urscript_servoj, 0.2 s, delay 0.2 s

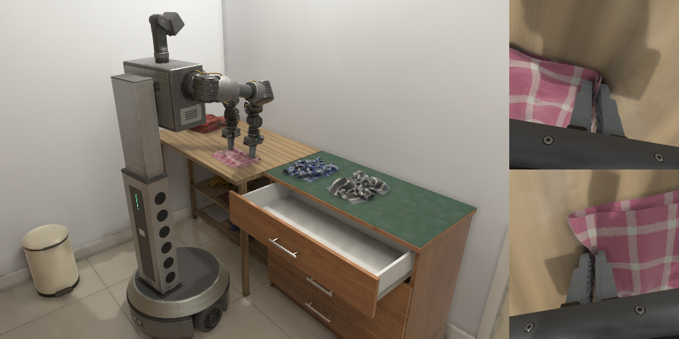R joints 79 2 -121 65 -59 8 69, 532 -86 795, -10 1 -99, -99 5 10, 5. L joints 80 2 -124 64 -57 11 64, 541 97 796, -10 0 -100, 99 -5 -10, 7. Torso joints 807. Base. Camera -1018 -1521 1670, 67 61 -41, 67 -74 -2
servoj([1.3785, 0.0359, -2.1107, 1.1277, -1.0296, 0.1415, 1.2095]) # right
rq_move(243) # right
servoj([1.4035, 0.0366, -2.1716, 1.1195, -0.9868, 0.1879, 1.1126]) # left
rq_move(239) # left
set_torso([0.807])
set_base([0.000, 0.000, 0.0000])

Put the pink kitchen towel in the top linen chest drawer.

servoj([1.3785, 0.0374, -2.1100, 1.1308, -1.0284, 0.1385, 1.2107]) # right
rq_move(253) # right
servoj([1.4034, 0.0347, -2.1723, 1.1172, -0.9884, 0.1888, 1.1118]) # left
rq_move(237) # left
